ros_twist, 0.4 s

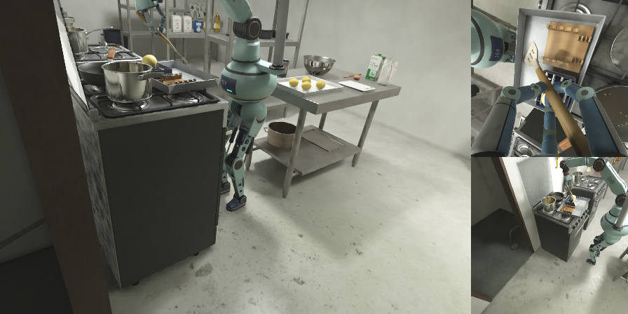R 527 53 1145, -35 9 -93, 91 -19 -36, 11, tips 0 -14 146, 12 7 146, -10 7 147. Base. Camera 1075 1317 1314, -56 -67 -49, -80 60 10

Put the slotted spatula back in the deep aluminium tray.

twist: {linear: {x: -0.063, y: 0.004, z: -0.022}, angular: {x: -0.02, y: 0.05, z: 1.19}}
gripper: {position: 0.010}
thumb: {thumb_x: 0.000, thumb_y: 0.000, thumb_z: 0.000}
index: {index_x: 0.000, index_y: 0.000, index_z: 0.000}
middle: {middle_x: 0.000, middle_y: 0.000, middle_z: 0.000}
cmd_vel: {linear: {x: 0.000, y: 0.000}, angular: {z: 0.000}}
